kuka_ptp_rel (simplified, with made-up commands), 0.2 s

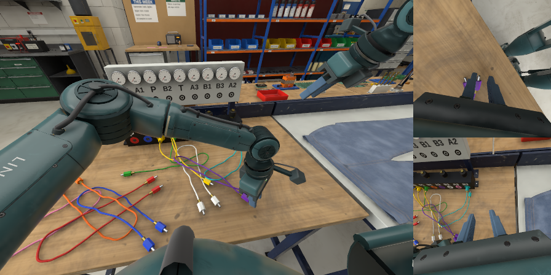R joints 117 78 -85 107 96 -87 17, 460 -372 300, 51 14 -85, 25 -97 0, 32. L joints 101 -16 -107 84 111 -64 -45, 296 -189 48, -13 -12 -98, -66 75 -1, 24. Torso joints 336. Base. Camera 114 -13 455, 77 -11 -63, -15 -99 0

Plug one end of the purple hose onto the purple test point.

L: PTP_REL {A1 -1.83, A2 -0.55, A3 -1.15, A4 -1.34, A5 -1.06, A6 0.58, A7 -1.18}
